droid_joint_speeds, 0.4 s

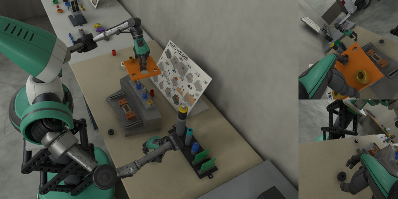R joints 55 46 -45 76 96 -107 -106, 462 -275 57, -1 0 -100, -64 77 1, 52, tips 15 13 124, 24 80 125, 6 80 125, -10 40 66, -22 39 60. L joints 75 44 -41 85 99 -96 -46, 525 189 274, 0 0 -100, -9 100 0, 91, tips 16 7 124, 24 -99 125, 7 -100 126, -10 -43 56, -22 -42 51. Torso joints 241. Base. Camera 277 -881 1168, 18 65 -74, 96 -28 -1

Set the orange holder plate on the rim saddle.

[0.00, 0.00, 0.00, 0.00, 0.00, 0.00, 0.00, 0.46, 0.000, 0.000, 0.000, 0.000, 0.000, 0.000, 0.000, 0.000, 0.000, 0.000, 0.000, 0.000, 0.000, 0.000, 0.000, 0.16, -0.31, -0.16, -0.28, 0.19, -0.38, -0.68, 0.20, 0.000, 0.000, 0.000, 0.000, 0.000, 0.000, 0.000, 0.000, 0.000, 0.000, 0.000, 0.000, 0.000, 0.000, 0.000, 0.001, 0.000, 0.000, 0.000]
